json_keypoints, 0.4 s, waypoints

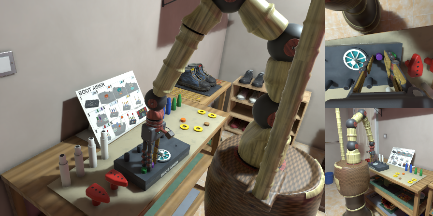R 394 183 87, -1 4 -100, 3 100 4, 36. Camera -84 816 741, 51 -73 -45, -80 -60 6
{"arm": {"points": [394.8, 178.2, 206.9, 393.3, 154.7, 85.9, 394.8, 211.2, 88.1]}}

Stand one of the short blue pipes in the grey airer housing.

{"arm": {"points": [401.0, 167.0, 238.7, 399.6, 143.5, 117.7, 401.1, 199.9, 119.9]}}
